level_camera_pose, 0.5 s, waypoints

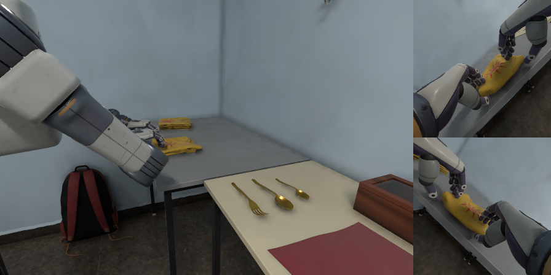R -227 328 863, 43 84 34, 63 -55 55, 34, tips 15 22 124, 21 71 125, 4 71 126, -13 72 121, -28 73 109. L -269 329 984, 54 84 0, -84 54 3, 35, tips 15 -22 124, 21 -72 125, 4 -72 125, -12 -71 122, -28 -73 109. Camera 1142, 0 31 95, 100 0 0
R443582466543584534563445555034t500500500i500500500m500500500r500500500l500500500 L433582496554584500416554503035t500500500i500500500m500500500r500500500l500500500

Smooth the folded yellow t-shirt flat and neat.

R443578464540585534561447559034l500500501 L431579496552585499415552507033l500500501
